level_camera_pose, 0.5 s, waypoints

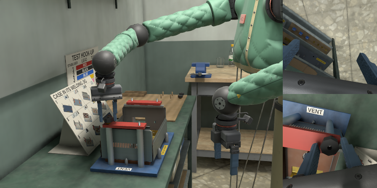R -140 377 1155, 0 100 -2, -98 0 -18, 41. L 252 481 961, 0 100 0, 18 0 -98, 110. Base. Camera 583, -1 24 97, 100 4 0
R465594539500600498402500482041 L563620490500600500518500402110 B500500500

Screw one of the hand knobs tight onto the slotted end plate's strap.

R465594539501600499416500445041
